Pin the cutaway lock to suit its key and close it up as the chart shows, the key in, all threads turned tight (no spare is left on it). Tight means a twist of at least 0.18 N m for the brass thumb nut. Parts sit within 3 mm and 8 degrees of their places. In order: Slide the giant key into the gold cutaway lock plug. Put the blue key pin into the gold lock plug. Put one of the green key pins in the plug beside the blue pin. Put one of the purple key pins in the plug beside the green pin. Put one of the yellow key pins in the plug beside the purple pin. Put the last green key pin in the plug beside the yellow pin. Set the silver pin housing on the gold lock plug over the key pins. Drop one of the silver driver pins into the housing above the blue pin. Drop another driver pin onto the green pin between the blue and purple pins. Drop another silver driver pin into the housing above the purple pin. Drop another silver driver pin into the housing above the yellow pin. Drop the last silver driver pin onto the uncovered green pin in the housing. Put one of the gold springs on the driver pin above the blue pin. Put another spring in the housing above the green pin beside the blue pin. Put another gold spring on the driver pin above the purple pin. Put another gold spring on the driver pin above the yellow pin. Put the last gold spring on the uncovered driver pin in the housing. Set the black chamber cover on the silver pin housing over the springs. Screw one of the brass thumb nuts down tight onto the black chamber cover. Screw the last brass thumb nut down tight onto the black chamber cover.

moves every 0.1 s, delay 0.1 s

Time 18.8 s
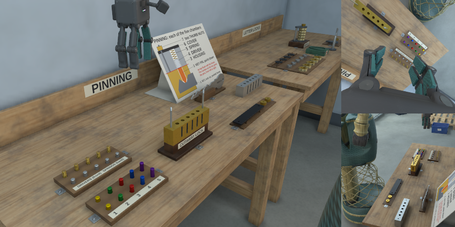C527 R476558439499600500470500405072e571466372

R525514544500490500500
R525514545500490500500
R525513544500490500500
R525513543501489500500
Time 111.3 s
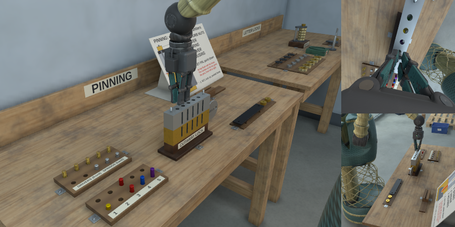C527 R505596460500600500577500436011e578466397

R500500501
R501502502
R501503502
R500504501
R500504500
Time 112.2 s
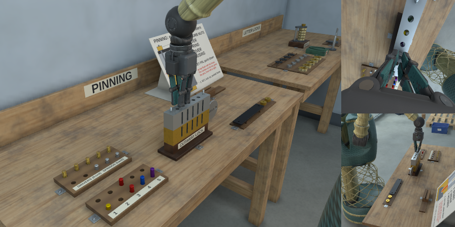C527 R505598461500600500577500436011e577467399

R500505500
R500503500
hold
hold
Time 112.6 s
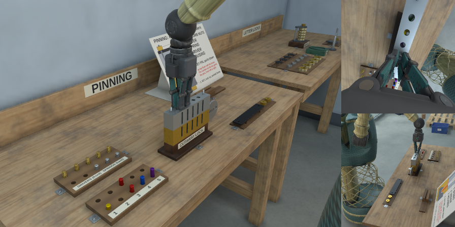C527 R505600461500600500577500436011e576467400

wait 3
R500499500
hold
hold
R500500500500500500510
R500500500500500500509
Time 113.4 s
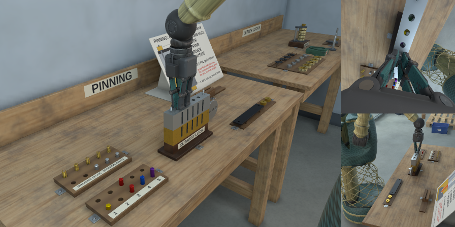C527 R505600461500600500577500436011e576467400

hold
hold
R500498500
R500489499
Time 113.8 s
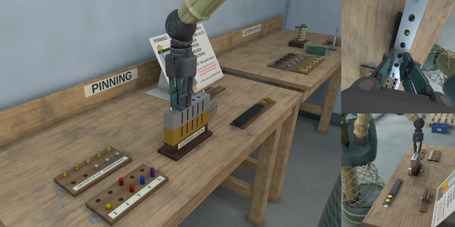C527 R505600461500600500577500436020e576467400

R498480498500500500507
R488478493
R475482487e490500485
R464493482
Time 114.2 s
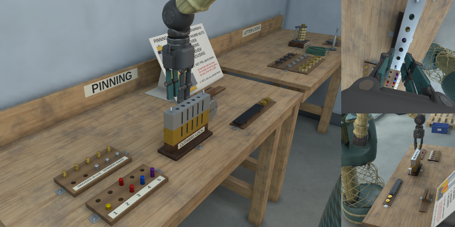C527 R501592459500600500577500436027e578466397

R457504477
R456511477
R456515478
R457518477e464512493
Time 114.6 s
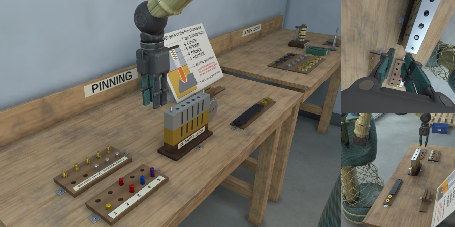C527 R485593451501600500577499436027e566469393

R457519477
R457520477
R458521477
R459523478
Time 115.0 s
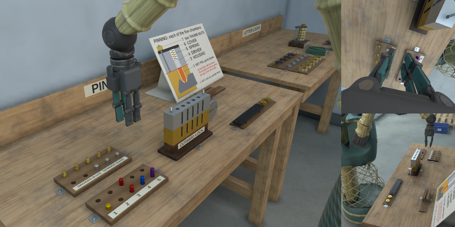C527 R466601440501600500577499436027e550475389

R460525479
R462529481e464521494
R466532482
R474534486
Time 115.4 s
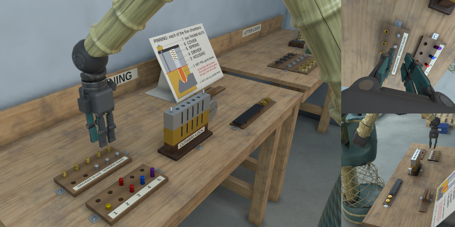C527 R447614430501600500577499436027e534484387

R483533491
R492525496
R498517499
R501508500
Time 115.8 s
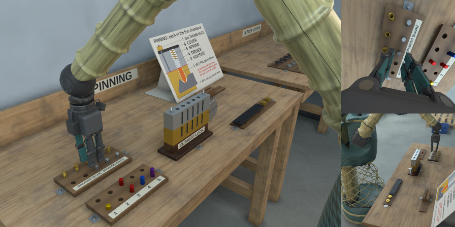C527 R440627426501600500577499436027e524492387

R500503499
R500500500
hold
hold
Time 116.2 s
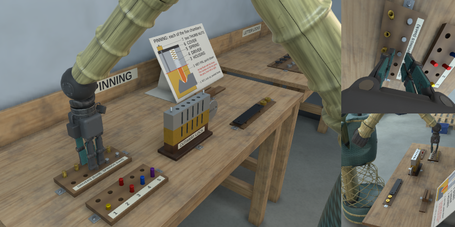C527 R440628426500600500577500436027e523492388

hold
R500505499500500500497
R500510498
R500511499
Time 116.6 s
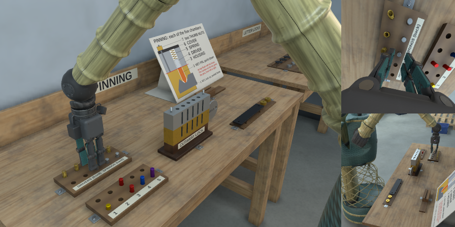C527 R440629426500600500577500436027e523493388

R500510499
R500507499e496504497
R500504500
R500502500
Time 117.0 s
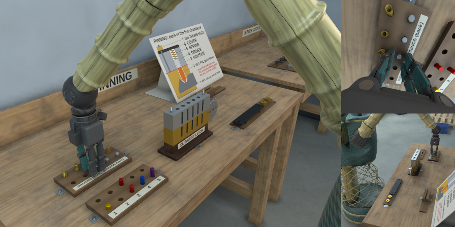C527 R440633426500600500577500436024e520495388

hold
R500500500500500500484
hold
hold
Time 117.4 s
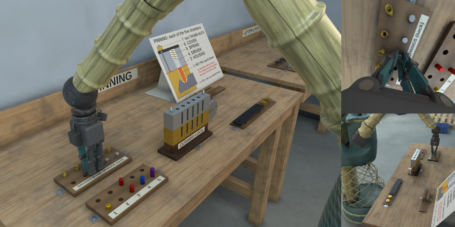C527 R440634426500600500577500436011e520495388

hold
R501494500
R500484500500500500497
R501470500500500500497
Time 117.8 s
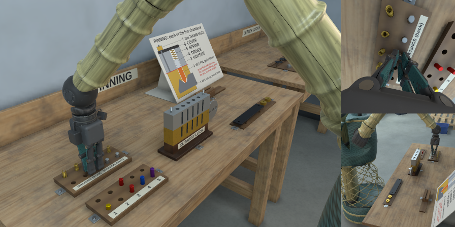C527 R440632426500600500577500436011e521495388

R504457501500500500497
R510453505500500500504e526478493
R519455511e529478495
R528463516
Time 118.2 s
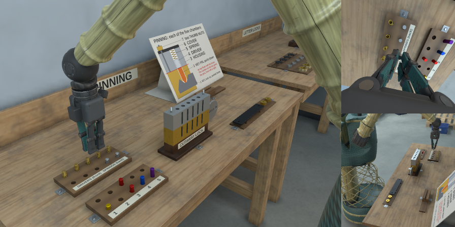C527 R444614428500600500577500436011e530487385

R535470520
R540476523
R542481524
R542484524e531485506
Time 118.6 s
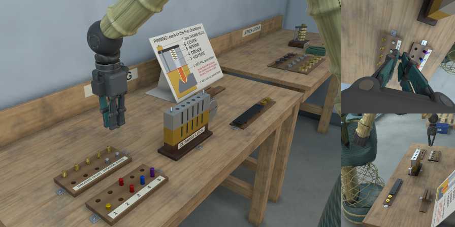C527 R460601437499600500577500436011e545478388

R543486524
R543486524
R543486525
R544487525
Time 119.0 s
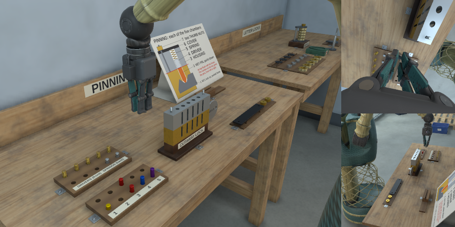C527 R478595448500600499577500436011e560471392

R544488525e531491504
R544489525
R543491524
R539498522e522495505
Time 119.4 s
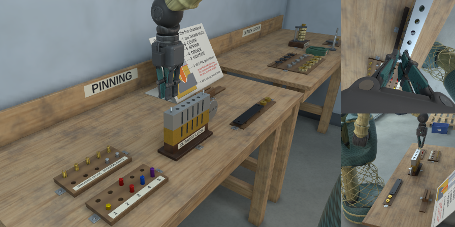C527 R498590459500600499577500436011e575467396

R531506518e509498501
R519511511e499500501
R508514504e493502502
R502512501
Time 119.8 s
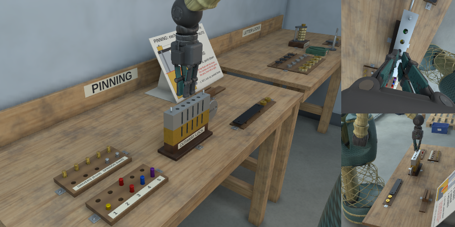C527 R509593466500600499577500436011e581466398

hold
hold
hold
hold
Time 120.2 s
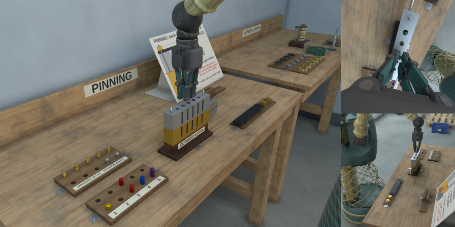C527 R510595466500600500577500436011e579467399

R499500500
R499501500
R499503499
R500504500
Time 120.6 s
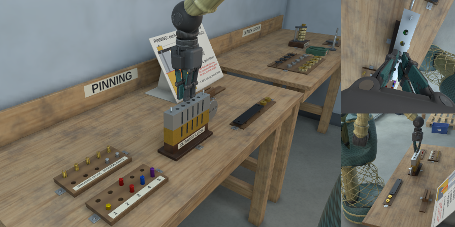C527 R509596466500600500577500436011e579467399

R500504500
R500504500
R500505499
R500505499
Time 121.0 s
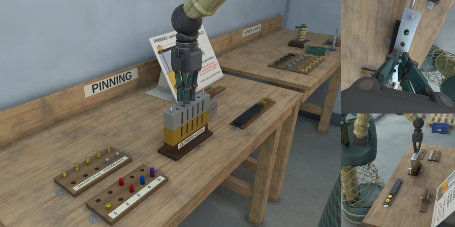C527 R509598466500600500577500436011e578467400

R500504500
R500506500
R500505500
hold
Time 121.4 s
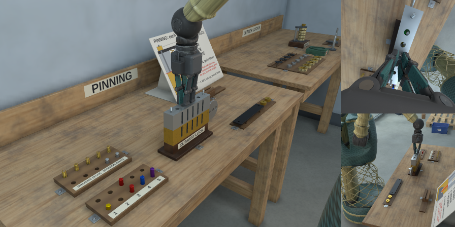C527 R509600466500600500577499436011e577467401

R500500499
hold
hold
R500499500500500500510
R500499500500500500509
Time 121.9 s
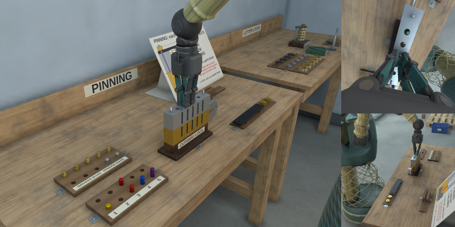C527 R509600466500600500577500436011e577468401

hold
hold
R500498500
R500490499
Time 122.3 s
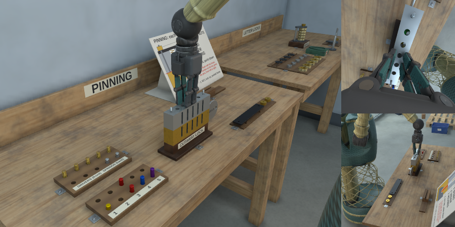C527 R509600466500600500577500436020e577468401

R498480498501500500507
R490473494
R480474489500500500500
R468487484e484502488
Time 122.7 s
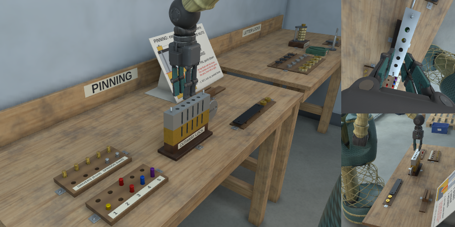C527 R506591465500600501577500436027e579466398

R460502480e472505491
R456513478e467508495
R457518479e465510497
R459522479e465512498
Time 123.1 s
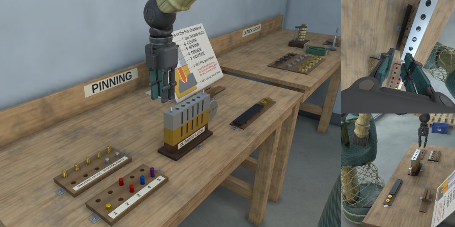C527 R489593456501600500577500436027e569468393

R459524479e465513498
R460525479e465514498
R460526480e465516498
R461527479e465517498
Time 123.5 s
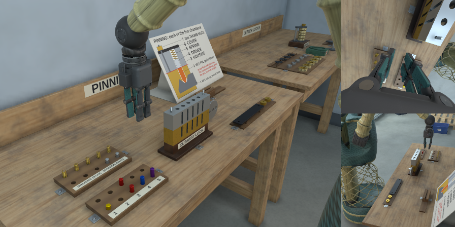C527 R471603446501600500577499436027e553474391

R461528480e466518498
R463529481e466520498
R465531482e467521498
R471531486e471520500
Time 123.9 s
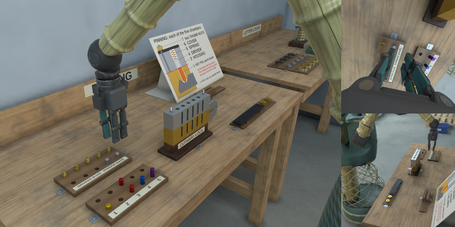C527 R454615437501600500577499436027e537482389

R479529489e476518501
R489523495e484512503
R497516499e492507504
R500508500e497503503
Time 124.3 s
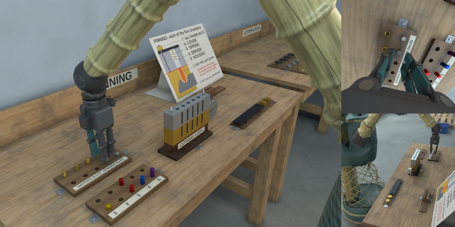C527 R447627434501600500577500436027e526490389

R500502499e500500501
Re500499500
R501500500
R501500501
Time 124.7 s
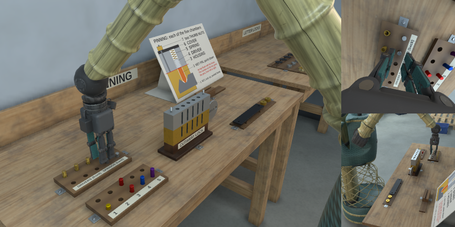C527 R446628433500600500577500436027e525491390

hold
hold
R501500501
R501500501
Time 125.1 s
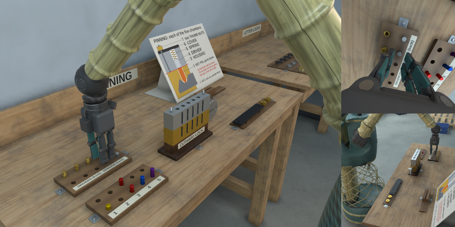C527 R447628434500600500577500436027e525491390

hold
hold
R500504499500499500497
R499509498
R499511499
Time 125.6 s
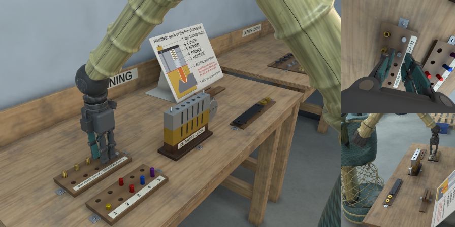C527 R447629434500600500577500436027e525491391

R500510499
R501507499
R500504499
hold
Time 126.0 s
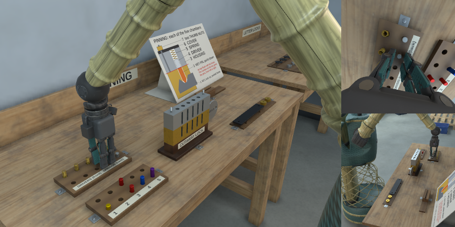C527 R447633433500600500577500436024e523493391

R500500500
R500500500500500500484
hold
hold
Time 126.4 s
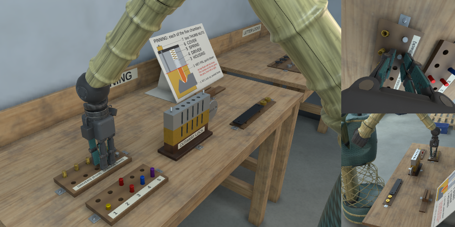C527 R447634433500600500577500436018e523493392

hold
R501498500
R501489500500500500497
R500478500500500500497
R500467500500500500504e515487490
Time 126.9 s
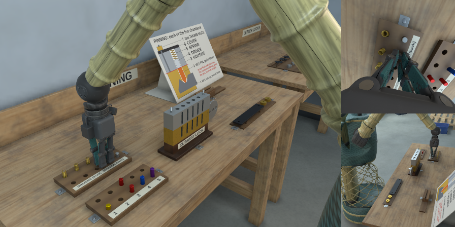C527 R447632434500600500577500436011e524492391

R503460501e519485489
R513462507e524482495
R525467514e528480501
R534472519e532480505
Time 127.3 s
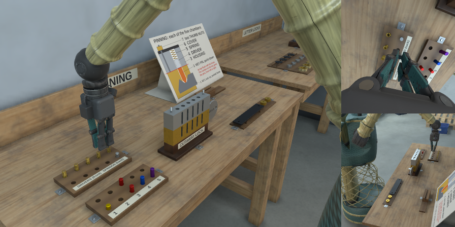C527 R449616435500600500577500437011e532485388

R539476521e533481507
R540478522e532483506
R540480522
R541482523
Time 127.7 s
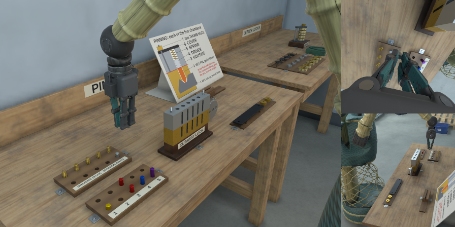C527 R463606443500600500577500437011e547477391

R542482524
R543482523
R542483523e531489503
R542484523e530491502
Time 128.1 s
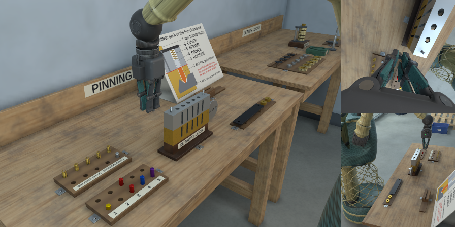C527 R484597455500600500577500437011e563471395

R542485524e531492504
R543488524e530493505
R541491523e527494506
R533499518e517497505
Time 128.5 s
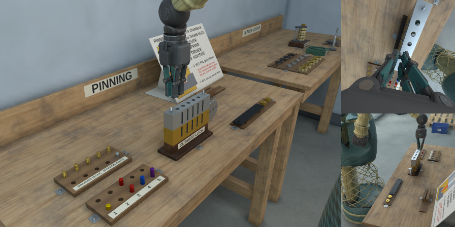C527 R503591465500600500577500437011e577467398

R524507513e506500503
R512513507e497501503
R504513502e493502504
R500508500
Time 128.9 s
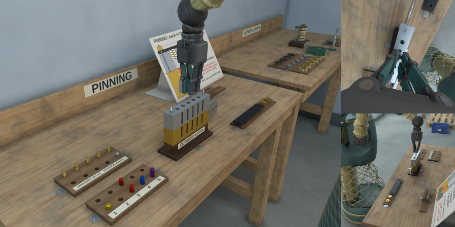C527 R514594471500600500577500437011e582466401

hold
hold
hold
hold
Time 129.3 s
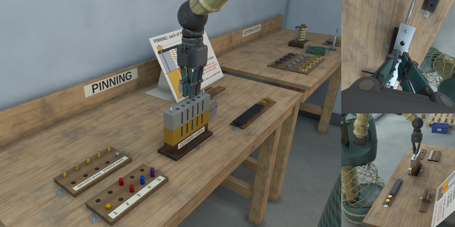C527 R514596472500600500577500437011e580467401

hold
R498500499
hold
R500499499
hold
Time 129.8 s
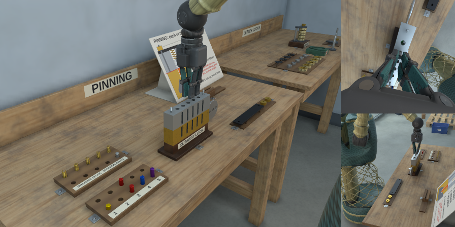C527 R513596471500600500577500437011e580467401

hold
R500501500
R501503500
R502503500
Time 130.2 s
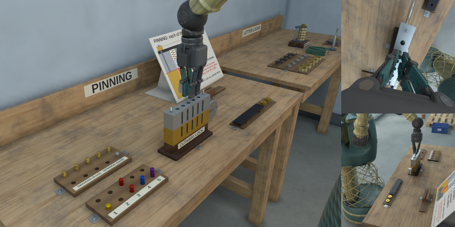C527 R513596471500600500577500437011e580467401

R501503500
R500504499
R500504499
R500504500
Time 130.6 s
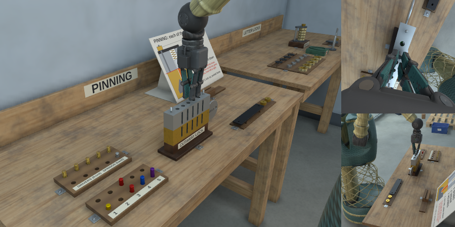C527 R514597471500600500577500437011e580467402

R500504500
R500504499
R500504499
R500503499
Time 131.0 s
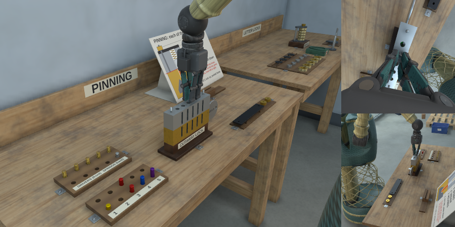C527 R514599471500600500577500437011e579467403

hold
R500500500
hold
hold
R500500500500500500510
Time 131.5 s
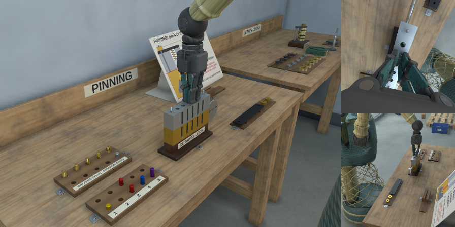C527 R514600471500600500577500437011e579468403

R500500499500500500509
hold
hold
R500494500
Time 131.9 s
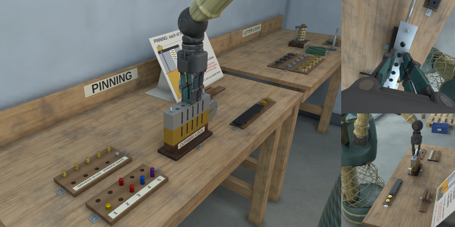C527 R514600471500600500577500437020e579468403

R500484500
R494478496500500500507
R483477491
R470484486e486500485
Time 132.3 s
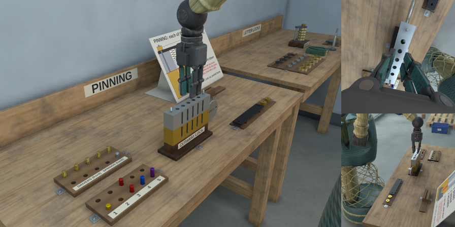C527 R512593470500600500577500437027e581467401

R461496481e475504487
R456505479e470506492
R456511479e469508495
R457514479e468509496
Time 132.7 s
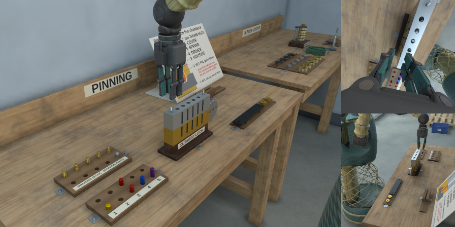C527 R495592462501600500577500437027e571468395

R457516479e468510496
R457518479e467512496
R458520479
R459523480
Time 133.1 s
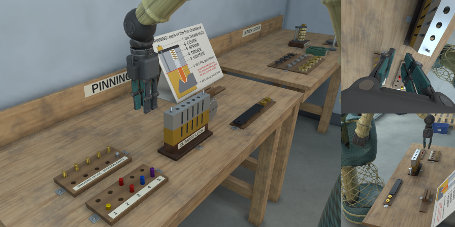C527 R476599452501600500577499437027e556473393

R461525481
R465530483
R469535485e467519500
R475537488e469519501
